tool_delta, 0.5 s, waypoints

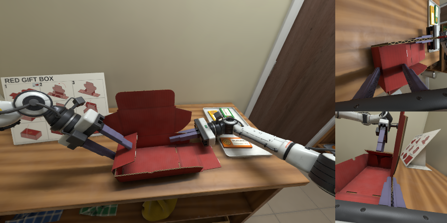R 20 405 378, -98 16 -14, -14 0 99, 3. L -164 362 280, 61 79 9, 78 -62 11, 66. Base. Camera 450, 0 57 82, 100 0 0

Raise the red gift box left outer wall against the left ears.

R497499501500500500498 L501501502504503500489 B500500500
